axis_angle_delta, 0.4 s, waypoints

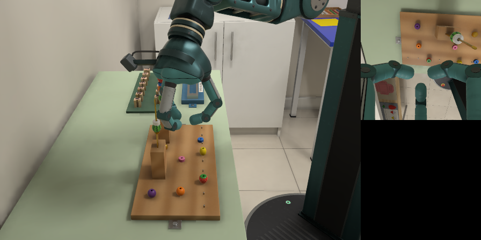R 596 15 169, 5 4 -100, -90 -42 -6, 25, tips 0 -21 136, 18 10 136, -18 10 136. Base. Camera 927 484 504, -50 -71 -49, -81 58 -3

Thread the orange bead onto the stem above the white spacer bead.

position: 1.6 0.8 -14.1; rotation: 0.13 -0.15 -0.98 18.1; gripper: 2.5; thumb: 0.0 0.1 0.0; index: 0.0 0.0 0.0; middle: 0.0 -0.1 0.0
base: 0.0 0.0 0.0
